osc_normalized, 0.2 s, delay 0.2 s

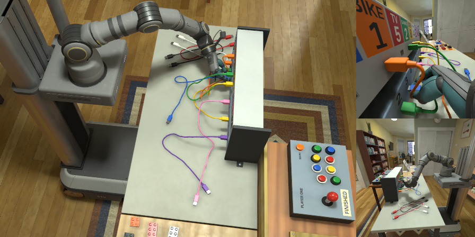R 589 106 90, 77 -14 -62, -18 -98 0, 0, tips 8 34 102, 13 53 106, 6 38 52. Base. Camera 491 -824 1262, -6 51 -86, 99 12 0

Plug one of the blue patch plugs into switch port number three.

[0.006, -0.001, -0.002, 0.000, 0.000, 0.000, 1.00, 0.000, 0.000, 0.000, 0.000, 0.000, 0.000, 0.000, 0.000, 0.000, 0.000, 0.000, 0.000]
